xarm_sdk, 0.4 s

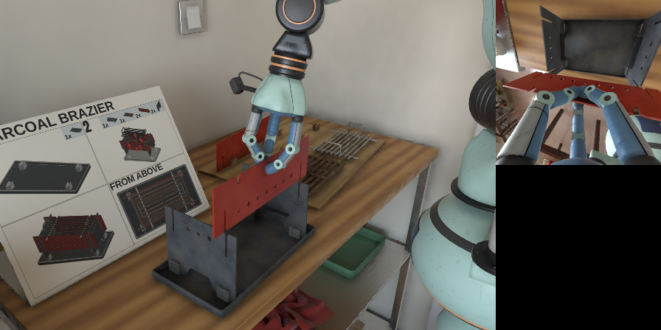R 298 299 213, 4 28 -96, -42 -87 -27, 0, tips 0 -6 145, 4 3 146, -9 5 146. Base. Camera -95 831 525, 57 -70 -43, -77 -63 1
arm.set_servo_cartesian([298.3, 299.3, 213.2, -164.4, 4.9, -24.4])
arm.set_gripper_position(0)
arm.move_thumb(0.0, -5.7, 145.3)
arm.move_index(4.2, 2.9, 146.3)
arm.move_middle(-9.1, 5.1, 146.1)
base.move(0.0, 0.0, 0.0)

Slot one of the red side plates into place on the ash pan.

arm.set_servo_cartesian([297.6, 298.1, 181.9, -164.4, 4.9, -24.4])
arm.set_gripper_position(185)
arm.move_thumb(0.0, 16.5, 129.7)
arm.move_index(-25.7, -14.9, 119.4)
arm.move_middle(20.7, -11.9, 120.7)
